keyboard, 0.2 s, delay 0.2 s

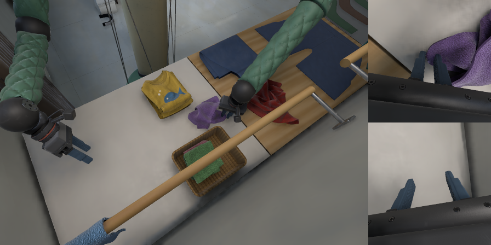R -287 607 162, 54 81 -25, 46 -53 -71, 59. L 243 783 409, -7 100 2, -96 -7 26, 17. Base. Camera 798, 5 91 42, 100 -5 0

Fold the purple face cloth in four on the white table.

L> d3 s1 x8
